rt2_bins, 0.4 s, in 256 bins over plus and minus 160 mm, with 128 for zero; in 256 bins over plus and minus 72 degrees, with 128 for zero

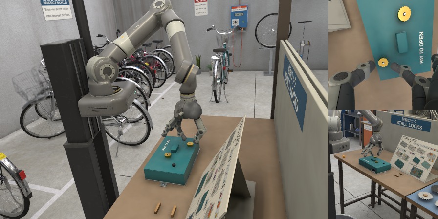R 437 -119 96, -2 1 -100, -88 47 2, 35, tips 0 -30 176, 30 112 167, 0 28 178, -30 116 164. Base. Camera 491 -1008 599, -15 91 -38, 99 12 -10

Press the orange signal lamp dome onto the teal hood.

0 123 147 136 128 128 134 198 128 129 128 128 134 123 128 128 128 128 131 125 128 128 128
